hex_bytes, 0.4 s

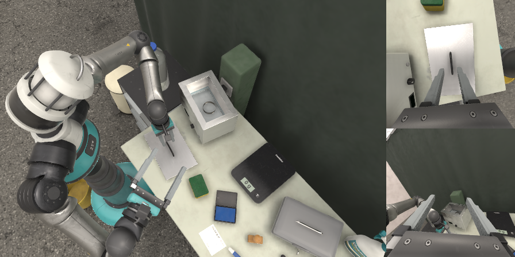R -75 738 234, 45 7 89, 80 40 -44, 80. L -121 1149 456, 9 99 -14, -88 1 -47, 32. Camera 1988, -1 91 41, 100 1 0

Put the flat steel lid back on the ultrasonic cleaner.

80080080080080080000080A8299B38057FF7E5984
